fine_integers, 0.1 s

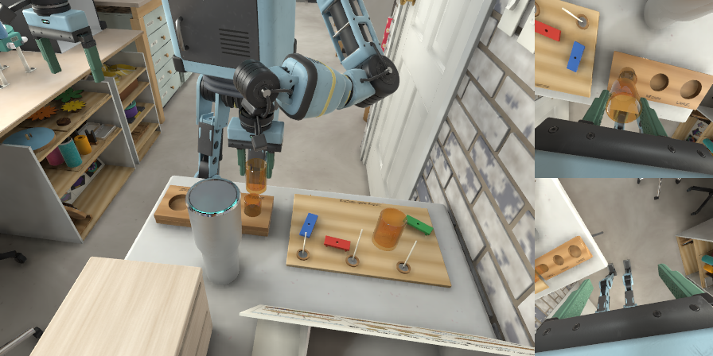R 419 -155 329, 0 0 -100, 0 -100 0, 110. L 388 253 152, 1 -1 -100, 22 -98 1, 49. Base. Camera 915 471 620, -71 -26 -65, -35 94 2
41870,-15469,32931,31408,-22,0,11000,38806,25267,15174,31157,3495,132,4946,0,0,0

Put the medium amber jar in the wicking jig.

41864,-15482,32921,31417,-29,-1,11000,40719,20445,15164,31091,3482,188,3774,-14,16,1
